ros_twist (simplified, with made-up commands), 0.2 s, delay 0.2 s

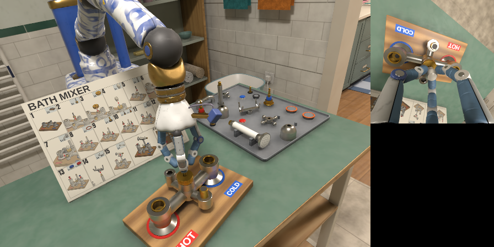R 703 -30 144, 17 -10 -98, 0 -100 10, 20, tips 0 -19 146, 14 8 146, -17 9 146. Base. Camera 1072 -220 498, -74 43 -52, 56 82 -13

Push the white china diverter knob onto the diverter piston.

twist: {linear: {x: 0.001, y: 0.000, z: -0.017}, angular: {x: 0.00, y: 0.00, z: 0.00}}
gripper: {position: 0.005}
thumb: {thumb_x: 0.000, thumb_y: 0.000, thumb_z: 0.000}
index: {index_x: 0.000, index_y: 0.000, index_z: 0.000}
middle: {middle_x: 0.000, middle_y: 0.000, middle_z: 0.000}
cmd_vel: {linear: {x: 0.000, y: 0.000}, angular: {z: 0.00}}
